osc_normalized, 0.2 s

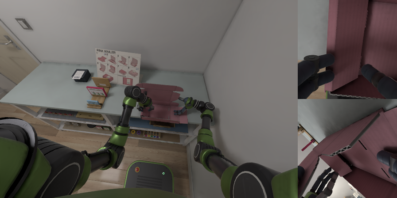R 577 -132 856, -4 88 -47, -56 -41 -72, 106, tips 0 -67 145, 12 48 148, -12 63 147. L 505 82 882, 10 3 -99, 0 -100 -3, 35, tips 0 27 145, 12 -25 146, -12 -24 143. Base. Head 7 54. Camera 100 8 1587, 58 7 -81, 12 -99 0

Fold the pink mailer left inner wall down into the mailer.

[0.000, 0.000, 0.000, 0.000, 0.000, 0.000, -0.76, 0.000, 0.000, 0.000, 0.000, 0.000, 0.000, 0.000, 0.000, 0.000, -0.001, 0.010, 0.013, 0.000, 0.000, 0.000, 0.39, 0.000, 0.000, 0.000, 0.000, 0.000, 0.000, 0.000, -0.006, 0.008, 0.000, 0.000, 0.000, 0.000, 0.000]
